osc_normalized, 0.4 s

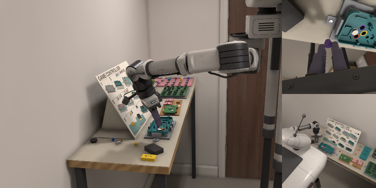R 570 183 83, -29 -17 -94, 51 -86 0, 14. Base. Camera 328 1249 483, 27 -93 -25, -96 -26 -6

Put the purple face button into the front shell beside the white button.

[-0.014, -0.173, 0.009, 0.005, 0.001, -0.760, 0.78, 0.000, 0.000, 0.000]
